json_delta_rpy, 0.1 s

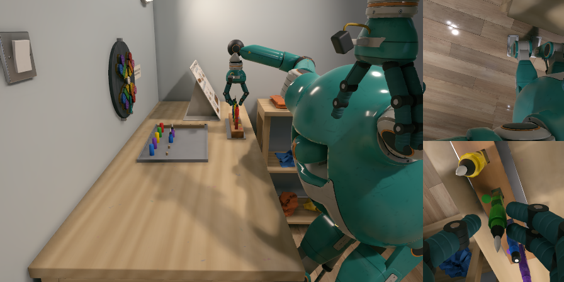R 139 -623 130, -3 1 -100, 82 -57 -3, 23, tips 0 -20 145, 12 20 146, -12 19 147. L 242 285 309, 0 0 -100, 0 -100 0, 126, tips 0 75 145, 12 -74 147, -12 -74 147. Base. Camera 580 645 441, -23 -91 -35, -97 25 0

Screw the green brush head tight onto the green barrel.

{"right": {"grip": 0.16, "thumb": {"thumb_x": 0.0, "thumb_y": 2.8, "thumb_z": -0.4}, "index": {"index_x": 0.0, "index_y": -2.1, "index_z": 0.0}, "middle": {"middle_x": 0.0, "middle_y": -2.6, "middle_z": 0.0}}}
